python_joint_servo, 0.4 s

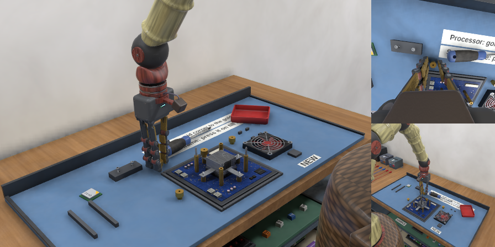R joints -24 31 33 83 0 33 1, 584 242 38, 1 0 -100, 39 -92 0, 27. Torso joints 253. Camera -304 622 596, 80 -41 -43, -48 -88 -4
arm.servo_j([-0.413, 0.534, 0.574, 1.444, -0.004, 0.579, 0.017])
arm.gripper.move(0.027)
torso.move(0.253)

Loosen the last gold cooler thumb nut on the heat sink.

arm.servo_j([-0.411, 0.529, 0.576, 1.448, -0.004, 0.577, 0.014])
